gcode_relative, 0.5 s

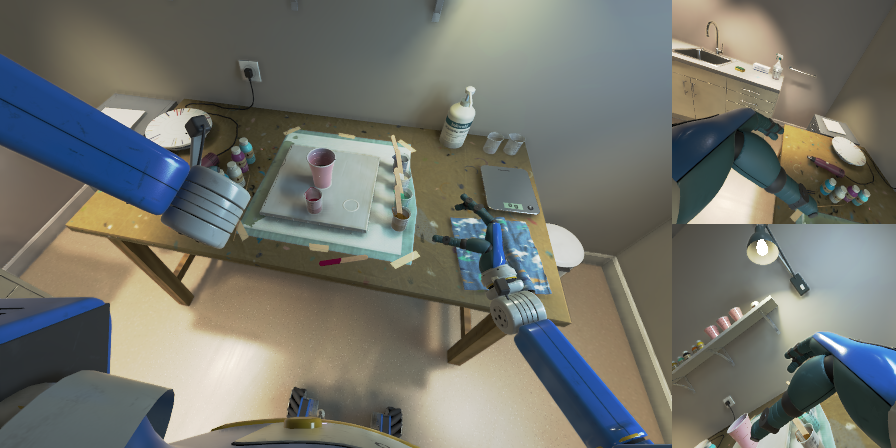R 572 -168 264, 50 87 -5, 84 -46 29, 92, tips 15 -12 123, 19 105 124, 4 84 123. L 433 337 435, 80 25 -54, 35 -93 10, 96, tips 15 12 123, 21 -106 124, 4 -106 125. Camera 126 13 789, 59 11 -80, 18 -98 0

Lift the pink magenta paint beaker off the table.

T1 G91 G1 X0.0 Y0.0 Z0.0 A0.0 B0.0 C0.0 S71.8
T1 M100 (index) -1.5 0.0 0.0
T1 M100 (middle) 1.7 -18.8 -34.7
